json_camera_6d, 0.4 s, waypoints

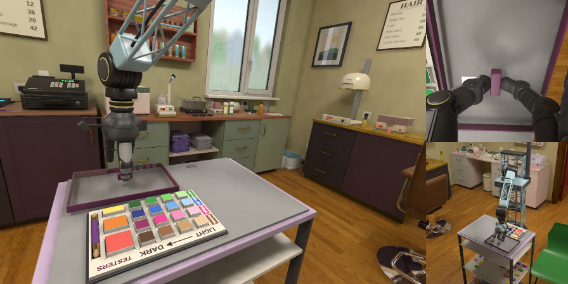R -260 84 591, -9 96 28, -50 -29 82, 11, tips 0 -20 175, 30 108 170, 0 14 177, -30 114 166. Base. Camera 329, 8 -96 -28
{"arm": {"position": [-0.260, 0.084, 0.591], "rotation": [-0.864, 0.068, -0.498, -0.496, -0.286, 0.820], "gripper": 0.011, "thumb": [0.000, -0.020, 0.175], "index": [0.030, 0.108, 0.170], "middle": [0.000, 0.014, 0.177], "ring": [-0.030, 0.114, 0.166]}, "base": [0.000, 0.000, 0.000]}

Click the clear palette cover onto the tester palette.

{"arm": {"position": [-0.219, 0.078, 0.540], "rotation": [-0.864, 0.068, -0.498, -0.496, -0.287, 0.820], "gripper": 0.000, "thumb": [0.000, -0.010, 0.172], "index": [0.030, 0.109, 0.169], "middle": [0.000, -0.001, 0.171], "ring": [-0.030, 0.101, 0.174]}, "base": [0.000, 0.000, 0.000]}
